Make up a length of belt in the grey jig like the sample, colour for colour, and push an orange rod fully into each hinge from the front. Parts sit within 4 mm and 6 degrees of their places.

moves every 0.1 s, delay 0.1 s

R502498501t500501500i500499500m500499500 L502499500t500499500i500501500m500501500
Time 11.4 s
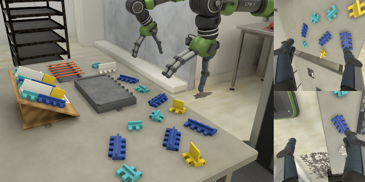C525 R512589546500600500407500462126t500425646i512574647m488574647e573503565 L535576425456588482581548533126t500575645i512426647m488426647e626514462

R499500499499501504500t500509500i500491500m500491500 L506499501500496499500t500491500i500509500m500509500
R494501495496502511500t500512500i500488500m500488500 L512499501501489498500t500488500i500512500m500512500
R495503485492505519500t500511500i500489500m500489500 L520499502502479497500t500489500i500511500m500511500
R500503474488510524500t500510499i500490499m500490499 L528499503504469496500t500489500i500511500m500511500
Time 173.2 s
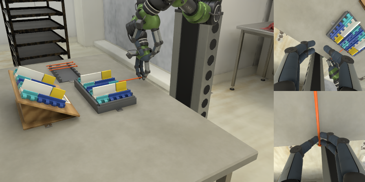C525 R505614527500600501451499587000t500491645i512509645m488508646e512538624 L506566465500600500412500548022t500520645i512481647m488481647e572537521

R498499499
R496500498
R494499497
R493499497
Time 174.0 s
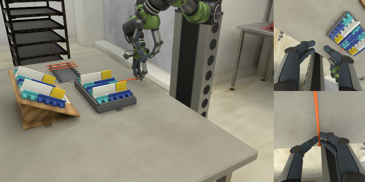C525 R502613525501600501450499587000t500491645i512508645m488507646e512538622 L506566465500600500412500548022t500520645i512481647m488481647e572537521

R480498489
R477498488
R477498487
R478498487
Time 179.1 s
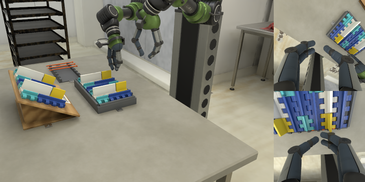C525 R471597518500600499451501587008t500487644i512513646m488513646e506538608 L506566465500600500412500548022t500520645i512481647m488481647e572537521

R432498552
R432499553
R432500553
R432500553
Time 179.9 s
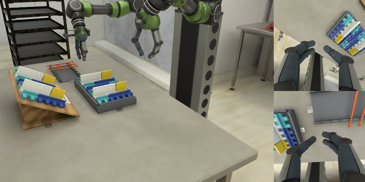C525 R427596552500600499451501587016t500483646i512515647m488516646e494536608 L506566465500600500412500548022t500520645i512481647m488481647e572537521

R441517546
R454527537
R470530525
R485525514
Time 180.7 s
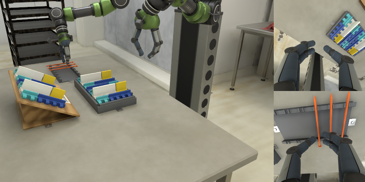C525 R402608570500600500451501587016t500483646i512515647m488516646e474531608 L506566465500600500412500548022t500520645i512481647m488481647e572537521

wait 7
R501499500
hold
hold
R502506500
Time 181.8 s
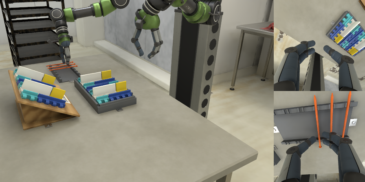C525 R402609570500600500451500587016t500483646i512515647m488516646e474531608 L506566465500600500412500548022t500520645i512481647m488481647e572537521

R502513500501500500500
R502518500
R501518501
R501514501
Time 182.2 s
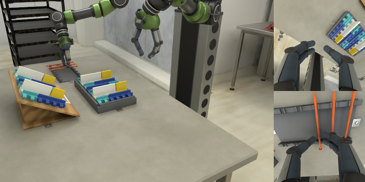C525 R403613570500600501451500587016t500483646i512515647m488516646e473530607 L506566465500600500412500548022t500520645i512481647m488481647e572537521

R501508501
R501503500
hold
hold
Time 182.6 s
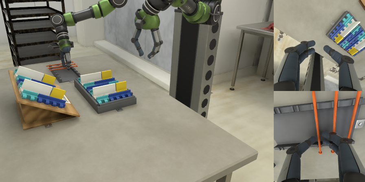C525 R403616570500600501451499587016t500483646i512515647m488516646e472529607 L506566465500600500412500548022t500520645i512481647m488481647e572537521

Rt500505500i500496500m500496500
Ri500495500m500495500
Rt500505500i500495500m500495500
Rt500505500i500494500m500495500
Rt500505500i500495500m500495500
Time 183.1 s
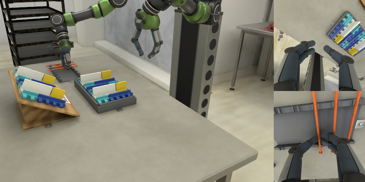C525 R403616570500600501451500587006t500488646i512511647m488511647e472529607 L506566465500600500412500548022t500520645i512481647m488481647e572537521

Rt500501500i500494500m500495500
Rt500502499i500498499m500499500
Rt500508496i500494497m500495497
Rt500514493i500491495m500492495
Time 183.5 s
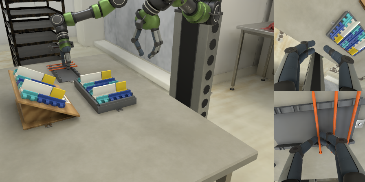C525 R403616570500600501451499587003t500489646i512508647m488509647e472529607 L506566465500600500412500548022t500520645i512481647m488481647e572537521

Rt500516492i500488494m500489495
hold
hold
R502486501
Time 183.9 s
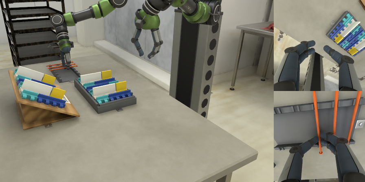C525 R403616570500600501451500587000t500491645i512508647m488508646e472529607 L506566465500600500412500548022t500520645i512481647m488481647e572537521

R504471499
R511452495
R522442488
R540446480
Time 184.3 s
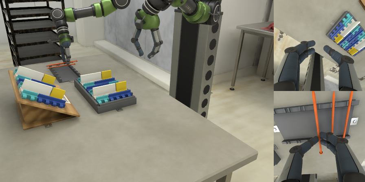C525 R404606569500600501451500587000t500491645i512508647m488509646e476531608 L506566465500600500412500548022t500520645i512481647m488481647e572537521

R556457472
R567473465
R573486462
R575495461
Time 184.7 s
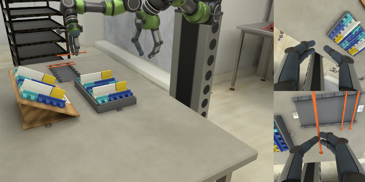C525 R421593560500600501451499587000t500491645i512508647m488509646e490536609 L506566465500600500412500548022t500520645i512481647m488481647e572537521

R575499461
R575500461499501500500
R575500461
R575500461
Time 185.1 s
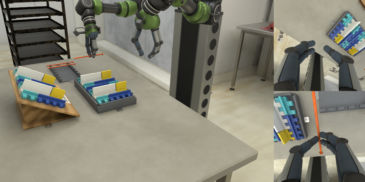C525 R446593546499600501451499587000t500491645i512508647m488509646e505538613 L506566465500600500412500548022t500520645i512481647m488481647e572537521

R575499461
R575500461
R575500461
R575502461
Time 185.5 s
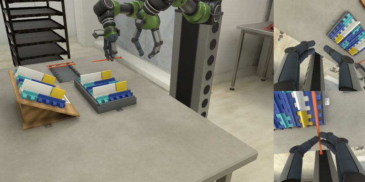C525 R470593533499600501452499587000t500491645i512508647m488509646e512538618 L506566465500600500412500548022t500520645i512481647m488481647e572537521

R574505461t500513494
R570517463
R563530466
R548541475
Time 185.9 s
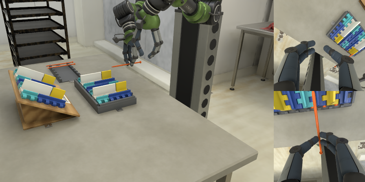C525 R496597519499600501452499587000t500491645i512508647m488509646e511538617 L506566465500600500412500548022t500520645i512481647m488481647e572537521

R531546484m500488494
R516539492
R507528497
R502516500
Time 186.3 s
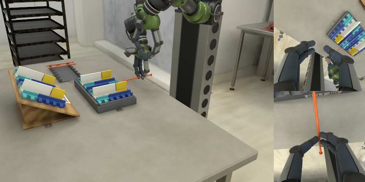C525 R504609515499600501452499588000t500491645i512508647m488508646e510538614 L506566465500600500412500548022t500520645i512481647m488481647e572537521

hold
R500503501
hold
hold
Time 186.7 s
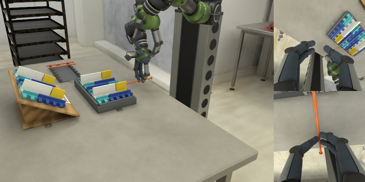C525 R504612515500600500452499587000t500491645i512508647m488508646e510538613 L506566465500600500412500548022t500520645i512481647m488481647e572537521

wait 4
R500500501
hold
hold
R498501500499500500500t500516493i500485493m500487494
R495501499t500517492m500486493
R494501498i500484492
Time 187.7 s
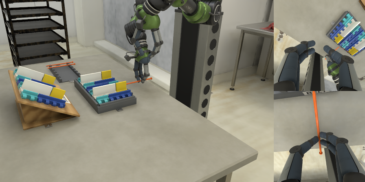C525 R504613515500600500452500588000t500491645i512508647m488508646e510538613 L506566465500600500412500548022t500520645i512481647m488481647e572537521

R493500497
R493500497
R492499497
R491499496
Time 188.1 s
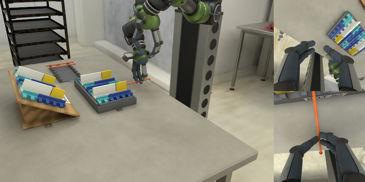C525 R501613513500600500452500588000t500491645i512508646m488508646e510538611 L506566465500600500412500548022t500520645i512481647m488481647e572537521

R490499495
R487499494
R483498491
R480498489499500501500
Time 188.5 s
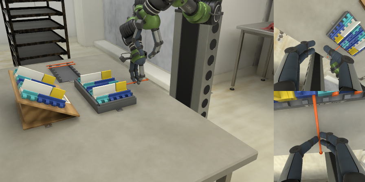C525 R498613512500600500452500587000t500491645i512508646m488508646e509538610 L506566465500600500412500548022t500520645i512481647m488481647e572537521

R479498488
R479499489
R480498489
R482498491
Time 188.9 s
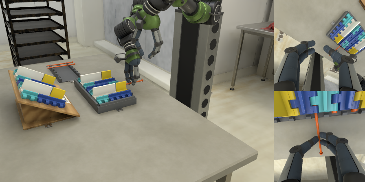C525 R492613508500600500451500587000t500491645i512508646m488508646e508538605 L506566465500600500412500548022t500520645i512481647m488481647e572537521

R485498492
hold
hold
hold
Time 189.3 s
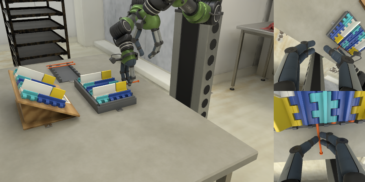C525 R488613506500600500451500587000t500491645i512508646m488508646e506537602 L506566465500600500412500548022t500520645i512481647m488481647e572537521

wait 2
R499499500t500509497i500492497m500493497
R501500501t500501500i500499500m500499500
R502500502t500499500i500501500m500501500
R504500503t500498500i500503500m500503500
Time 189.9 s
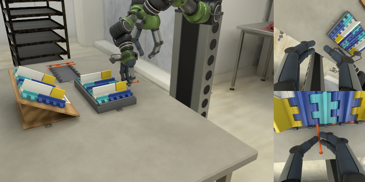C525 R488613506499600499452500587002t500490646i512509647m488509646e506537602 L506566465500600500412500548022t500520645i512481647m488481647e572537521

R513499509t500497499i500504499m500504499
R524499515t500492500i500509500m500508500
R535498522t500492500
R542498525501499499500
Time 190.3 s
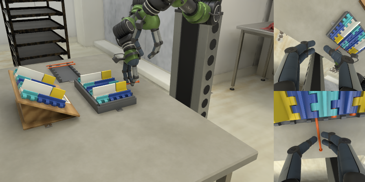C525 R493613509499600499452500587014t500484645i512515647m488515646e507538605 L506566465500600500412500548022t500520645i512481647m488481647e572537521

R540498521
R533499513m500501500
R523500501m500501500
R513499492
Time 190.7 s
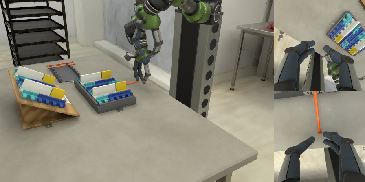C525 R505612515500600500451500587021t500480645i512519647m488518646e510538613 L506566465500600500412500548022t500520645i512481647m488481647e572537521

R503499489
R494499489
R489499491
R485499491
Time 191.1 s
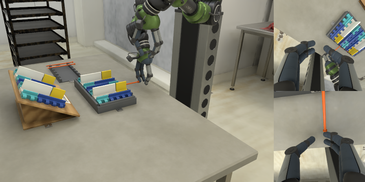C525 R506613511500600501451500587022t500480645i512519647m488519646e510538610 L506566465500600500412500548022t500520645i512481647m488481647e572537521

R479498488
R474498485
R471498484
R471497482i500501499
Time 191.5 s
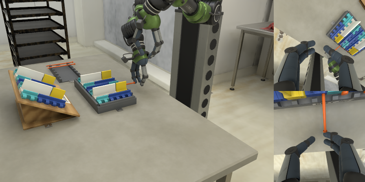C525 R499612507501600501451500587022t500480645i512519647m488519646e508537604 L506566465500600500412500548022t500520645i512481647m488481647e572537521

R471497483
R472497484
R475497486
R479498489
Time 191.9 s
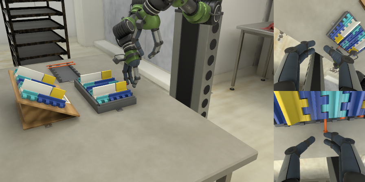C525 R491612503501600501451500587022t500480645i512520646m488519646e506537599 L506566465500600500412500548022t500520645i512481647m488481647e572537521

R482498491i500499500
R485498492
R489498494
hold
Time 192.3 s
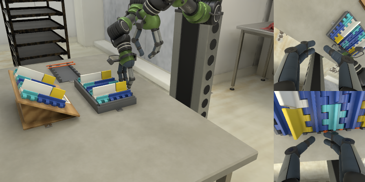C525 R486612500501600501451500587022t500480645i512520646m488519646e504535595 L506566465500600500412500548022t500520645i512481647m488481647e572537521

Ri500499500
R496498498
Ri500499501
hold
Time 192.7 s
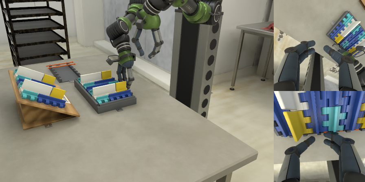C525 R486612499501600501451500587022t500480645i512520647m488519646e503535594 L506566465500600500412500548022t500520645i512481647m488481647e572537521

R499498500i500498500
R505498503
R507491505t500502500i500497499m500499500
R505480506t500508497i500493497m500494498
R495469512t500514495i500488496m500489497
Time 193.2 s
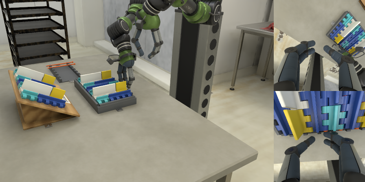C525 R487611500500600500451500587021t500480645i512519647m488519646e504536595 L506566465500600500412500548022t500520645i512481647m488481647e572537521

R480461521t500516493i500487495m500487495
R464463534t500497501i500502501m500501501
R452473543t500490505i500507504m500506503
R445484550
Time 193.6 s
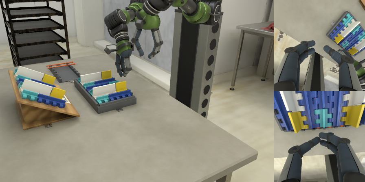C525 R482600505500600500451500587000t500494640i512508643m488508643e505537601 L506566465500600500412500548022t500520645i512481647m488481647e572537521

R441493552
R440497553i500502500
R440499553m500501500
R441500554
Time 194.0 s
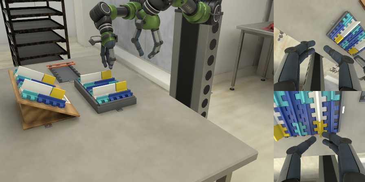C525 R463596521500600500451501587015t500483646i512515647m488515647e504538608 L506566465500600500412500548022t500520645i512481647m488481647e572537521

R441500553
R440500553
R440499553
R440500553
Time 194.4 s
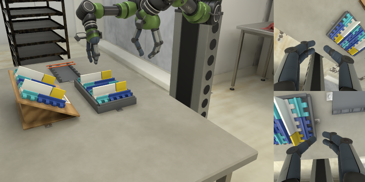C525 R444596539501600500451501587016t500483646i512516647m488516646e501538610 L506566465500600500412500548022t500520645i512481647m488481647e572537521

R440499553
R440500553
R440499553
R440503553
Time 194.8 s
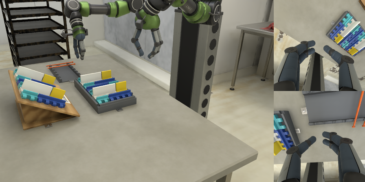C525 R424596556501600499451501587016t500483646i512516647m488516646e493536609 L506566465500600500412500548022t500520645i512481647m488481647e572537521

R441508552
R448517546
R460526536
R475529524
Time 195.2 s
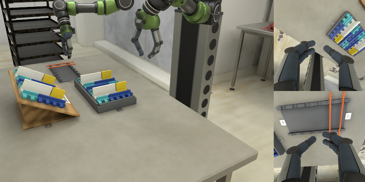C525 R402600575501600500451501587016t500483646i512516647m488516646e475531610 L506566465500600500412500548022t500520645i512481647m488481647e572537521

R488525513
R496517505
R500509501500500501500
R501504500
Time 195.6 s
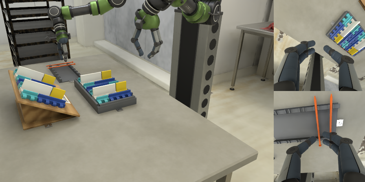C525 R397608579501600500451500587016t500483646i512516647m488516646e471529610 L506566465500600500412500548022t500520645i512481647m488481647e572537521

hold
hold
hold
R501500500
hold
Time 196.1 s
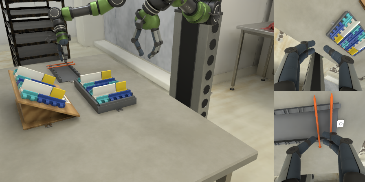C525 R397609579500600500451500587016t500483646i512516647m488516646e471529610 L506566465500600500412500548022t500520645i512481647m488481647e572537521

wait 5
R501498500
hold
R502499500
hold
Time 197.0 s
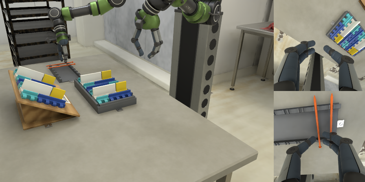C525 R397609579500600500451500587016t500483646i512516647m488516646e471529610 L506566465500600500412500548022t500520645i512481647m488481647e572537521

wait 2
R501506500
R502513500
R502519500
R501519500
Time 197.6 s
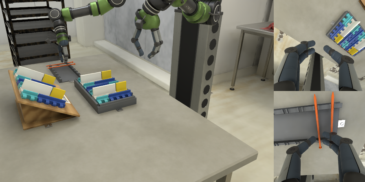C525 R398611579500600500451500587016t500483646i512516647m488516646e470529610 L506566465500600500412500548022t500520645i512481647m488481647e572537521

R501514501
hold
hold
R501500500
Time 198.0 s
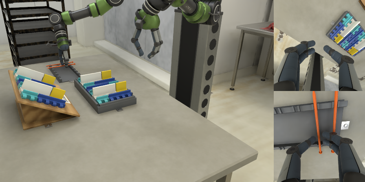C525 R398616579500600500451500587016t500483646i512516647m488516646e468528610 L506566465500600500412500548022t500520645i512481647m488481647e572537521

Rt500505500i500496500m500496500
Rt500506500i500495500m500495500
Rt500506500i500495500
Rt500506500i500495500m500495500
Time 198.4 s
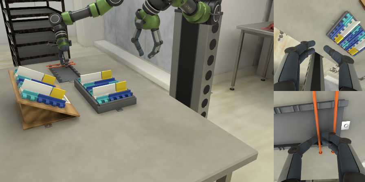C525 R398616579500600500451500587007t500488646i512512647m488512647e468528609 L506566465500600500412500548022t500520645i512481647m488481647e572537521

Rt500506500i500495500m500495500
Rt500501499i500495500m500495500
Rt500504498i500498499m500498499
Rt500510495i500494497m500494497
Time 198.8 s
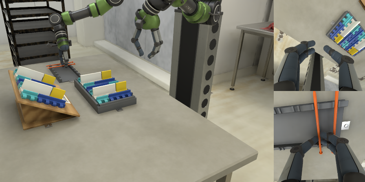C525 R398616579500600500451500587003t500489646i512509647m488509647e468528609 L506566465500600500412500548022t500520645i512481647m488481647e572537521

Rt500516493i500491495m500491495
Rt500517492i500489495m500489495
hold
Rt500515493
Ri500489495
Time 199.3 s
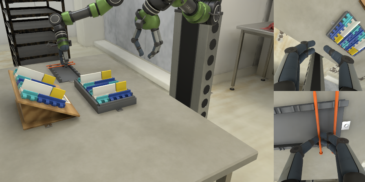C525 R398616579500600500451500587000t500491645i512509646m488509646e468528609 L506566465500600500412500548022t500520645i512481647m488481647e572537521

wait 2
R501485501
R504470499
R512451494
R524442486
R540446475
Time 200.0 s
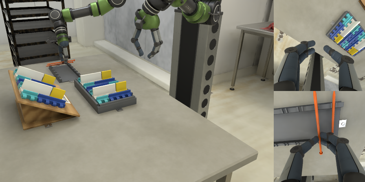C525 R399609578500600500451500587000t500491645i512509646m488509646e472530610 L506566465500600500412500548022t500520645i512481647m488481647e572537521

R555457466
R566474459
R572487455
R573496454
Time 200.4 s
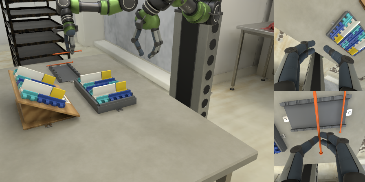C525 R413594569499600500451499587000t500491645i512509646m488509646e488535610 L506566465500600500412500548022t500520645i512481647m488481647e572537521

R574499454
R573500454
R573500454
R573500454
